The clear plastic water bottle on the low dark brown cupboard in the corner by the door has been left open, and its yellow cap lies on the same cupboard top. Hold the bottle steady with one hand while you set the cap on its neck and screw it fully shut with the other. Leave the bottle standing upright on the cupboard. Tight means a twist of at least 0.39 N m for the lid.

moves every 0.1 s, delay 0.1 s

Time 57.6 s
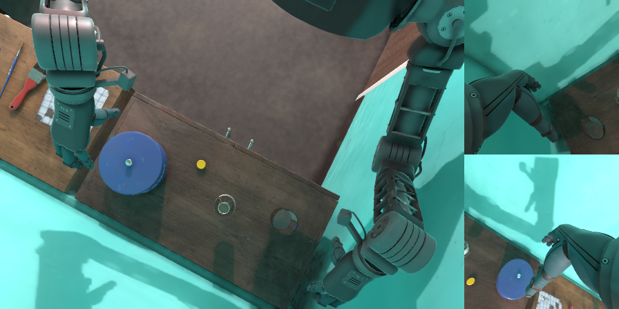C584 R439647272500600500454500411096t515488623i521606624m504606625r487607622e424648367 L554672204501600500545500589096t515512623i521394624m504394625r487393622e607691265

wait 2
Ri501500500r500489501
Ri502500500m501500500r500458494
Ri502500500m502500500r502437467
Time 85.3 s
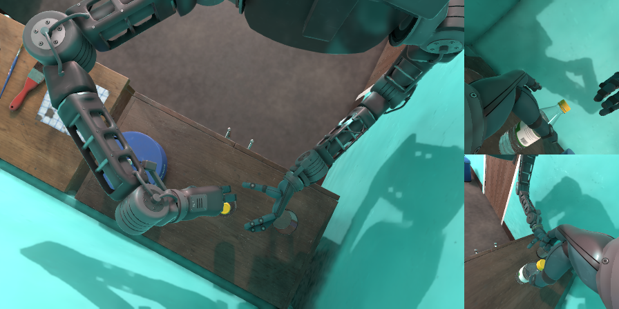C584 R489686243499600501600501505069t515505624i524589625m506589625r490541566e422641316 L514716234400500495495506600096t515512623i521398626m504394625r488393622e627724322

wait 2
R500500499
hold
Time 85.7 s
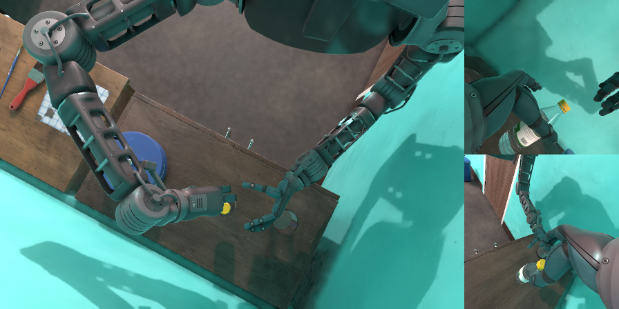C584 R489686243499600501600501505069t515505624i524589625m506589625r490541566e422641316 L514716234400500495495506600096t515512623i521398626m504394625r488393622e627724322

hold
hold
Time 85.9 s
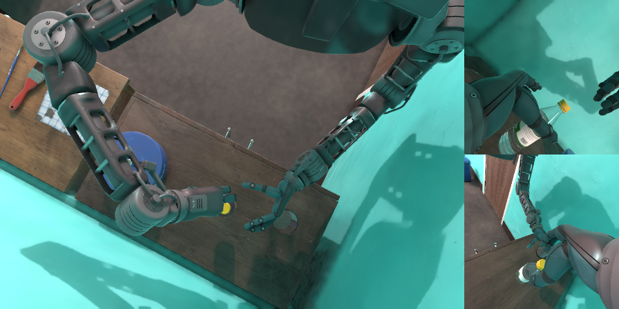C584 R489686243499600501600501505069t515505624i524589625m506589625r490541566e422641316 L514716234400500495495506600096t515512623i521398626m504394625r488393622e627724322

hold
hold
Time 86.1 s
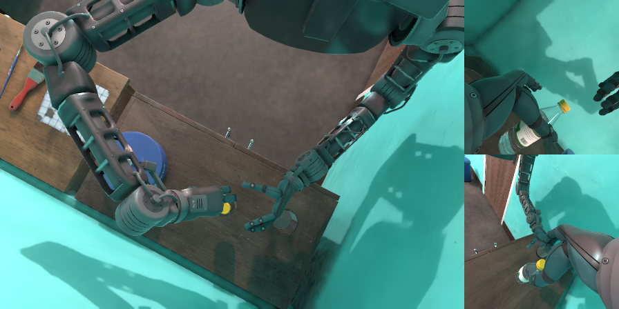C584 R489686243499600501600501505069t515505624i524589625m506589625r490541566e422641316 L514716234400500495495506600096t515512623i521398626m504394625r488393622e627724322

hold
hold
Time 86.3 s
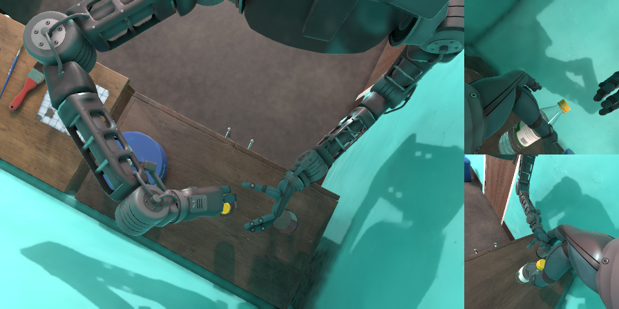C584 R489686243499600501600501505069t515505624i524589625m506589625r490541566e422641316 L514716234400500495495506600096t515512623i521398626m504394625r488393622e627724322

hold
hold
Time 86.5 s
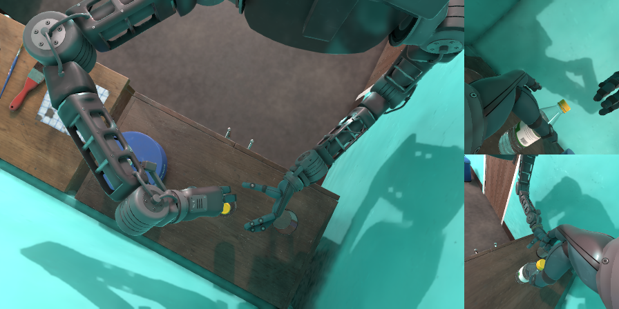C584 R489686243499600501600501505069t515505624i524589625m506589625r490541566e422641316 L514716234400500495495506600096t515512623i521398626m504394625r488393622e627724322

hold
hold
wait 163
done
